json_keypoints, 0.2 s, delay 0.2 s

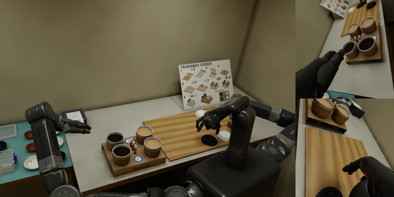R 414 -311 91, 0 0 -100, 73 69 0, 85, tips 15 -4 124, 24 96 127, 6 98 126, -10 40 66, -21 39 60. L 501 398 220, 0 0 -100, -43 90 0, 30, tips 56 -104 75, 26 -143 96, 4 -153 102, -18 -145 97, -40 -123 85. Base. Camera -311 611 933, 70 -49 -51, -54 -84 7
{"right": {"points": [414.3, -311.8, 211.3, 375.9, -347.6, 91.2, 452.5, -275.3, 91.4], "thumb": [14.9, -3.7, 124.2], "index": [23.6, 95.6, 127.2], "middle": [5.8, 97.5, 125.5], "ring": [-9.8, 40.5, 66.3], "little": [-21.4, 39.1, 59.8]}, "left": {"points": [501.1, 398.0, 340.3, 490.4, 420.0, 220.2, 511.8, 375.2, 220.4], "thumb": [55.7, -103.7, 74.9], "index": [26.2, -143.2, 96.4], "middle": [4.2, -153.5, 102.2], "ring": [-17.7, -144.5, 97.5], "little": [-40.4, -122.6, 84.9]}, "base": [0.0, 0.0, 0.000]}

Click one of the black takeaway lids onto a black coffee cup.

{"right": {"points": [411.1, -338.7, 194.8, 373.3, -375.5, 74.8, 449.4, -302.5, 74.8], "thumb": [15.1, -3.9, 123.9], "index": [24.1, 99.7, 125.2], "middle": [5.8, 97.5, 125.0], "ring": [-9.9, 40.5, 66.6], "little": [-21.1, 39.1, 60.2]}, "left": {"points": [501.1, 397.8, 340.3, 490.4, 419.8, 220.3, 511.6, 375.4, 220.3], "thumb": [55.3, -104.0, 74.6], "index": [26.0, -143.4, 96.2], "middle": [4.0, -153.1, 102.4], "little": [-40.5, -122.6, 84.8]}, "base": [0.0, 0.1, 0.000]}
